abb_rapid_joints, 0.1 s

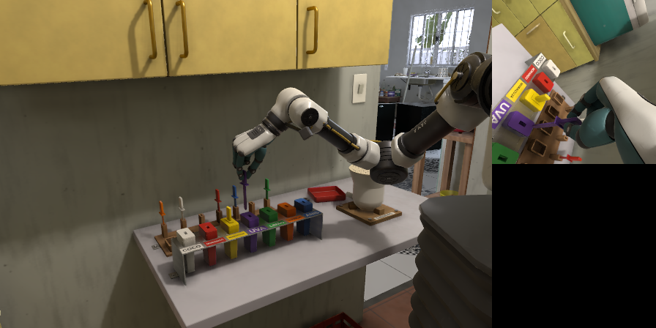R joints 15 44 121 41 -82 -13, 492 -369 221, 23 -27 -94, 87 48 7, 0, tips 15 37 124, 16 55 125, 7 44 63, -10 42 57, -22 41 51. Torso joints 386. Base. Camera 465 527 517, 2 -96 -28, -100 -1 -3
MoveAbsJ [14.8,43.6,121.3,40.5,-81.5,-12.7], vmax, fine, tool0;
g_MoveTo 0.0;
Set_thumb [14.8,37.4,123.9];
Set_index [16.3,54.6,125.1];
Set_middle [6.9,44.3,63.4];
Set_ring [-10.2,41.6,56.6];
Set_little [-21.7,41.4,51.0];
Set_torso [385.6];
Set_base [0.0,0.0,0.0];

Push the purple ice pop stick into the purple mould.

MoveAbsJ [12.6,44.0,124.5,40.0,-82.0,-10.3], vmax, fine, tool0;
g_MoveTo 0.4;
Set_thumb [16.3,50.0,119.3];
Set_index [19.0,42.3,120.2];
Set_middle [6.8,44.4,63.3];
Set_ring [-10.1,42.5,55.7];
Set_little [-21.4,41.4,50.8];
